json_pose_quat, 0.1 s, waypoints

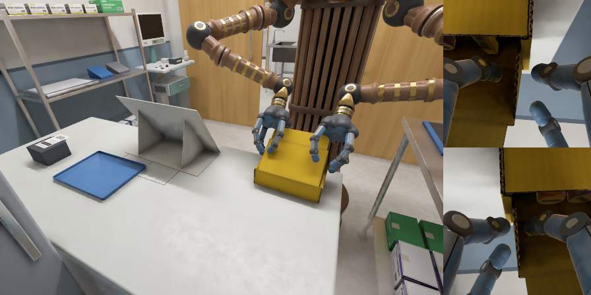R 639 -93 107, 79 6 -61, 41 69 60, 30, tips 0 -25 179, 25 0 179, 1 25 179, -25 0 179. L 647 110 113, 80 -9 -59, -36 71 -61, 53, tips 0 36 178, 37 0 179, 0 -37 179, -36 0 179. Base. Camera 1330 117 549, -74 -43 -52, -48 87 -4
{"right": {"position": [0.639, -0.093, 0.107], "rotation": [0.394, 0.342, 0.829, 0.199], "gripper": 0.030, "thumb": [0.000, -0.025, 0.179], "index": [0.025, 0.000, 0.179], "middle": [0.001, 0.025, 0.179], "ring": [-0.025, 0.000, 0.179]}, "left": {"position": [0.647, 0.110, 0.113], "rotation": [0.402, -0.320, 0.831, -0.210], "gripper": 0.053, "thumb": [0.000, 0.036, 0.178], "index": [0.037, 0.000, 0.179], "middle": [0.000, -0.037, 0.179], "ring": [-0.036, 0.000, 0.179]}, "base": [0.000, 0.000, 0.000]}

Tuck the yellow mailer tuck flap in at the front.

{"right": {"position": [0.639, -0.093, 0.105], "rotation": [0.391, 0.343, 0.831, 0.199], "gripper": 0.027, "middle": [0.004, 0.022, 0.178]}, "left": {"position": [0.644, 0.110, 0.116], "rotation": [0.404, -0.321, 0.830, -0.211], "gripper": 0.054, "thumb": [0.000, 0.037, 0.178]}, "base": [0.000, 0.001, -0.001]}
